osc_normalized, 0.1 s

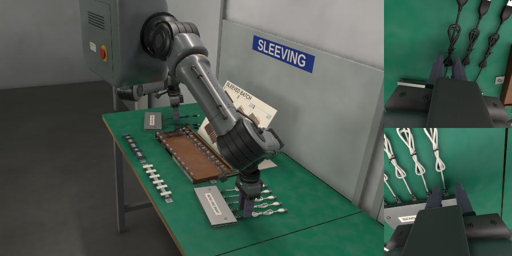R 260 -356 39, 0 0 -100, -30 -95 0, 30. L 485 458 36, 10 -5 -99, -48 -88 0, 20. Base. Camera -497 -1113 809, 52 75 -41, 83 -55 4

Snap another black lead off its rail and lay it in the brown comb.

[0.000, 0.000, 0.000, 0.000, 0.000, 0.000, 0.35, -0.004, 0.001, 0.023, -0.024, -0.053, 0.000, 1.00, 0.000, 0.000, 0.000]
